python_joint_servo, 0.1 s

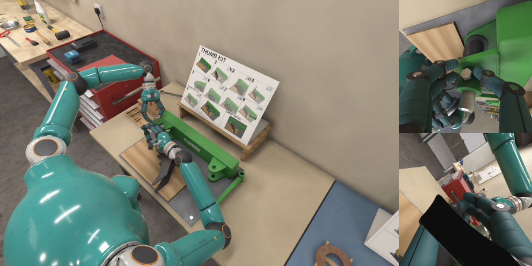R joints 57 21 -49 103 93 -26 -11, 384 213 169, 0 100 -1, 46 1 89, 0, tips 0 -3 144, 12 4 147, -12 6 146. L joints 91 71 -78 76 -50 93 5, 471 271 126, -32 -42 -85, 92 -37 -16, 23, tips 0 21 145, 12 -19 146, -12 -20 147. Torso joints 472. Base. Camera 60 -404 900, 48 44 -75, 68 -73 0
right.servo_j([0.989, 0.371, -0.855, 1.802, 1.622, -0.455, -0.199])
right.gripper.move(0.000)
right.move_thumb(0.000, -0.003, 0.144)
right.move_index(0.012, 0.004, 0.147)
right.move_middle(-0.012, 0.006, 0.146)
left.servo_j([1.591, 1.243, -1.369, 1.331, -0.870, 1.619, 0.083])
left.gripper.move(0.023)
left.move_thumb(0.000, 0.021, 0.145)
left.move_index(0.012, -0.019, 0.146)
left.move_middle(-0.012, -0.020, 0.147)
torso.move(0.472)
base.move(0.000, 0.000, 0.000)

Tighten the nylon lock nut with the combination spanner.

right.servo_j([0.987, 0.371, -0.857, 1.799, 1.629, -0.454, -0.206])
right.move_thumb(0.000, -0.002, 0.143)
right.move_index(0.012, 0.002, 0.146)
right.move_middle(-0.012, 0.005, 0.146)
left.servo_j([1.588, 1.241, -1.370, 1.330, -0.871, 1.616, 0.081])
left.move_index(0.012, -0.018, 0.146)
